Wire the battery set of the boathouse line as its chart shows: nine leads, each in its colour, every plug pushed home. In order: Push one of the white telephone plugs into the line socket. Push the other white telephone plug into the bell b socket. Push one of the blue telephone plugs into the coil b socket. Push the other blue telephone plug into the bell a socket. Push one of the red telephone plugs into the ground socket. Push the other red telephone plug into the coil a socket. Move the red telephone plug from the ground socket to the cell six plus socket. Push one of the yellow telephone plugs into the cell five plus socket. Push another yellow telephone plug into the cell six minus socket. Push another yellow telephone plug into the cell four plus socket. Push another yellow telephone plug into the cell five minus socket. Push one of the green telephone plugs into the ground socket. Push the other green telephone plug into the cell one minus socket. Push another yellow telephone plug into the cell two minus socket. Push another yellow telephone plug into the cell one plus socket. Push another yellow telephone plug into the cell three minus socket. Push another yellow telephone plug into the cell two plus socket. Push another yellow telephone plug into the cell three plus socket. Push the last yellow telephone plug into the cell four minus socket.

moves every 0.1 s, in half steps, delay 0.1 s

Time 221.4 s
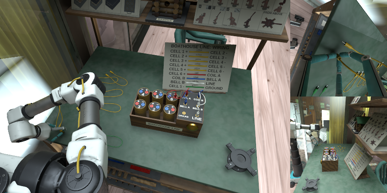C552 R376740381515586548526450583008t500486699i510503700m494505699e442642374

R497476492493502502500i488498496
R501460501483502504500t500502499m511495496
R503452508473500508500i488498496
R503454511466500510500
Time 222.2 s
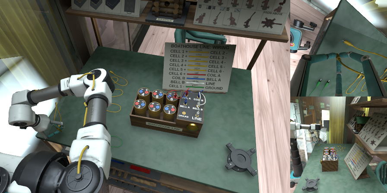C552 R376732380510595530528468590008t500486699i509502700m494504700e452639376

Ri488498496
Ri488497496
Ri495496498m505495497
Rt500503499i496498499m504495498
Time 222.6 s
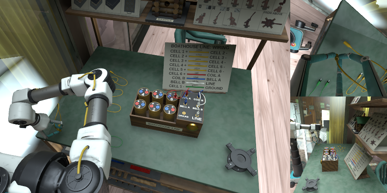C552 R375731380510595529528469591006t500484699i505503698m497505699e452639376

Rm504495498
hold
hold
hold
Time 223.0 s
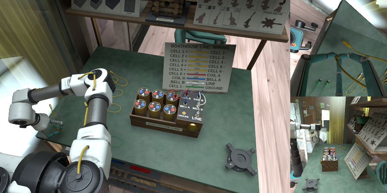C552 R375731380510595529528469591006t500483699i506502699m496504699e452639376

hold
hold
hold
hold
